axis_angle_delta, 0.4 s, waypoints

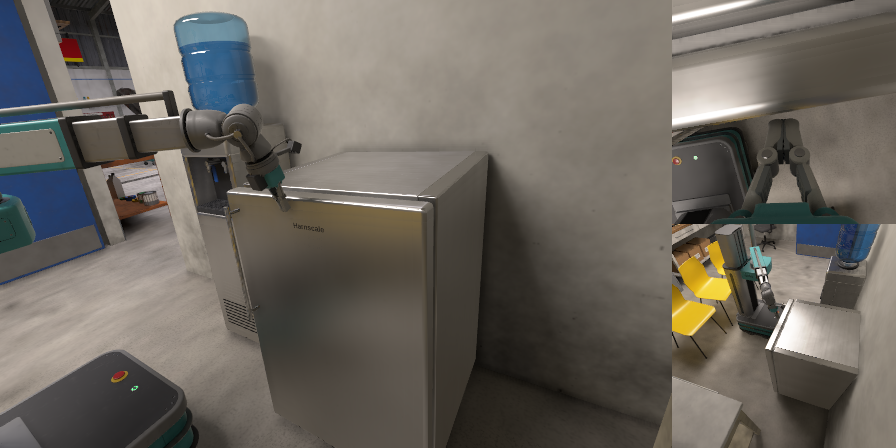R 460 -553 828, 34 -5 -94, -13 -99 0, 0. Camera -59 -1059 1036, 77 54 -34, 55 -83 -10

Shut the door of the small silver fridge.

position: 0.8 0.1 0.0; rotation: -0.32 0.11 0.94 0.4; gripper: 0.0
